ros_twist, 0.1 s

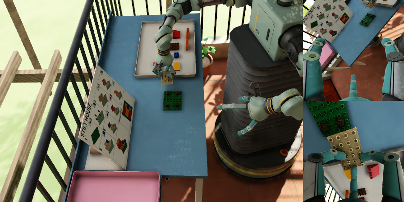R 544 -135 69, 0 2 -100, 46 -89 -2, 38, tips 0 -28 133, 22 14 132, -23 15 132. L 387 367 278, 57 -51 -64, -68 -73 -2, 142, tips 0 82 147, 71 -41 147, -71 -41 147. Base. Camera 805 1111 1332, -9 -65 -76, -97 23 -9

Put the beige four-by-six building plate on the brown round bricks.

right_twist: {linear: {x: 0.005, y: 0.228, z: -0.001}, angular: {x: 0.00, y: 0.00, z: 0.00}}
right_gripper: {position: 0.023}
right_thumb: {thumb_x: 0.000, thumb_y: 0.000, thumb_z: 0.000}
right_index: {index_x: 0.000, index_y: 0.000, index_z: 0.000}
right_middle: {middle_x: 0.000, middle_y: 0.000, middle_z: 0.000}
left_twist: {linear: {x: 0.000, y: 0.000, z: 0.000}, angular: {x: 0.00, y: 0.00, z: 0.00}}
left_gripper: {position: 0.142}
left_thumb: {thumb_x: 0.000, thumb_y: 0.000, thumb_z: 0.000}
left_index: {index_x: 0.000, index_y: 0.000, index_z: 0.000}
left_middle: {middle_x: 0.000, middle_y: 0.000, middle_z: 0.000}
cmd_vel: {linear: {x: 0.000, y: 0.000}, angular: {z: 0.00}}
